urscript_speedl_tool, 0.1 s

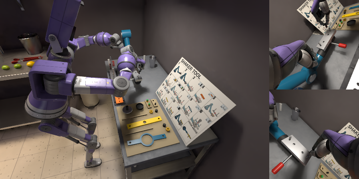R 31 595 914, 0 100 0, 87 0 49, 0, tips 15 37 124, 16 57 125, 7 45 63, -11 43 56. L -75 614 1088, -1 100 1, -96 -2 27, 4, tips 15 -37 125, 24 -57 125, 6 -57 125, -10 -40 66. Base. Camera 796, -1 65 76, 100 1 0

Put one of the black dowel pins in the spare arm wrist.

speedl(in_tool([0.055, -0.008, 0.098, 0.00, 0.00, 0.00]), a=5) # right
rq_move(255) # right
set_thumb([0.000, 0.000, 0.000]) # right
set_index([0.000, 0.000, 0.000]) # right
set_middle([0.000, 0.000, 0.000]) # right
set_ring([0.000, 0.000, 0.000]) # right
speedl(in_tool([0.000, 0.000, 0.000, 0.00, 0.00, 0.00]), a=5) # left
rq_move(243) # left
set_thumb([0.000, 0.000, 0.000]) # left
set_index([0.000, 0.000, 0.000]) # left
set_middle([0.000, 0.000, 0.000]) # left
set_ring([0.000, 0.000, 0.000]) # left
set_base([0.000, 0.000, 0.00])
